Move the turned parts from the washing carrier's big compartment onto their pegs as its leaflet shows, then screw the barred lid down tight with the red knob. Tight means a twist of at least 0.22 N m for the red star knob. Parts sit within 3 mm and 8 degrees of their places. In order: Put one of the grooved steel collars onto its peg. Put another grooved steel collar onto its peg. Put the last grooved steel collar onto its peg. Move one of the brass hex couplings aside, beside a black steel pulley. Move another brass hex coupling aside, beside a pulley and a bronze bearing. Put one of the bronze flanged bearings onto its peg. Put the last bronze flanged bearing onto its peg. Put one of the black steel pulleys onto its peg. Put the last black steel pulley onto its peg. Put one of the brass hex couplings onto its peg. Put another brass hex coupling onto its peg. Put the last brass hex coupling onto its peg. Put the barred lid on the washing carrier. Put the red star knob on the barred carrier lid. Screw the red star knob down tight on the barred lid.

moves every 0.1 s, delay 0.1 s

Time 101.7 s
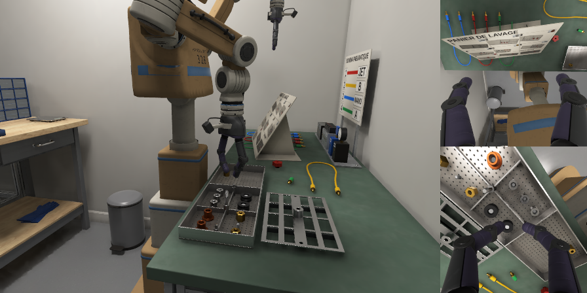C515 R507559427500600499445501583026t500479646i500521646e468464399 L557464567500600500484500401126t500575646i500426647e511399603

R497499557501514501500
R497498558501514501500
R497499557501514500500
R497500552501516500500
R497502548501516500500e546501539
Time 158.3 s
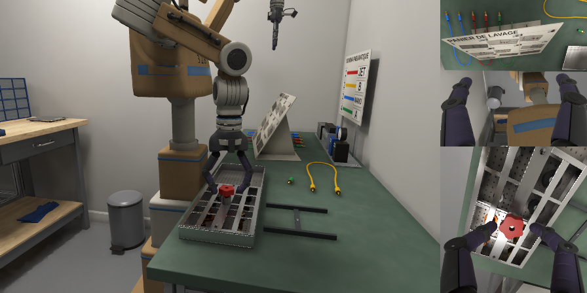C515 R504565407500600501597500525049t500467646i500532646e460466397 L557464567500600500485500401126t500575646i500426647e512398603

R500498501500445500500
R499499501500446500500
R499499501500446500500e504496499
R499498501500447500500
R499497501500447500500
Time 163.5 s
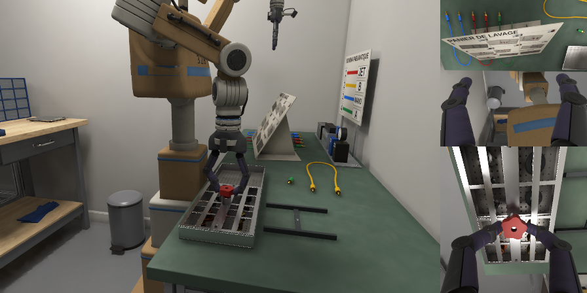C515 R503565407499600500595501469029t500477645i500523646e460466397 L557464567500600500484500401126t500575646i500426647e512399602

hold
Rt500519493i500475490
R502496501t500507498i500491498
R502488501500499499500t500499500i500501500
R501478501500496499500t500497500i500503500
R500469501499492499500t500497499i500505500
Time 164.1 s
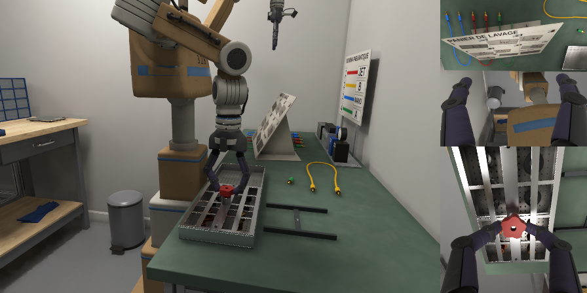C515 R504564407500600500595500469032t500475646i500523646e459466397 L557464566500600500484500401126t500575646i500426647e512399602

R499464501499488500500t500491500i500509500
R499465501500485500500
R499468501500484500500i500506500
R499476501500486501500
R499481501500489501500e503492500 Le501500497
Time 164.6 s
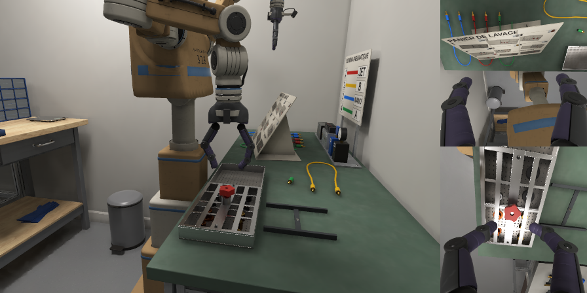C515 R504547407502600500600498491050t500466646i500532646e454463397 L557464567500600500485500401126t500575646i500426647e511399602

R500483502500491501500e503489501
R500484502500492500500e503486500 Le502500499
R499486501500493500500e501487501
R499488500500494500500e501490501
R498493501e503493501 Le498502496
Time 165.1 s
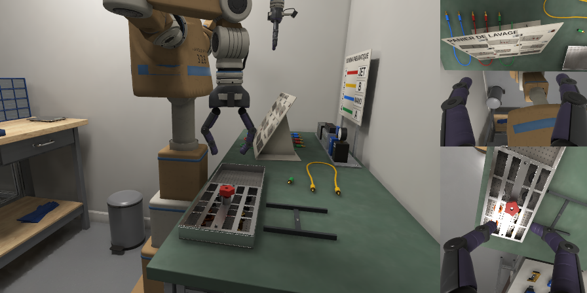C515 R504539407501600500600499508051t500466646i500534646e454457397 L557464567500600500484500401126t500575646i500426647e512398603

hold
hold
hold
hold
hold
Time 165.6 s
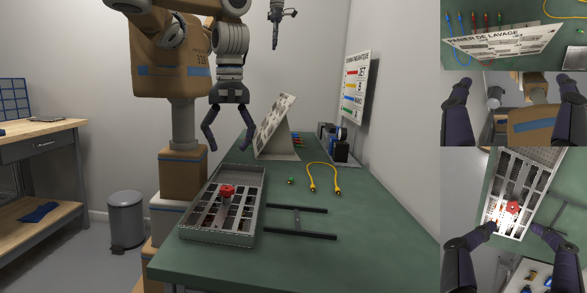C515 R504538407500600501599499511051t500466646i500534646e454456397 L557464566500600500484500401126t500575646i500426647e511399603

hold
hold
hold
hold
hold
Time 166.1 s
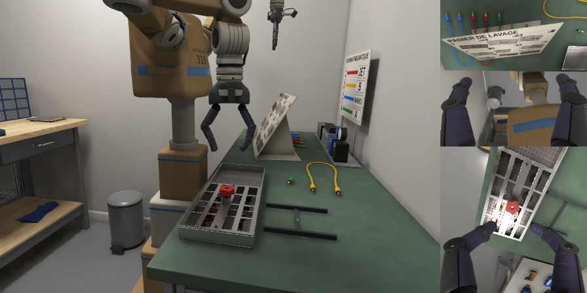C515 R504538407500600500599499510051t500466646i500534646e454456397 L557464567500600500484500401126t500575646i500426647e511399603

done
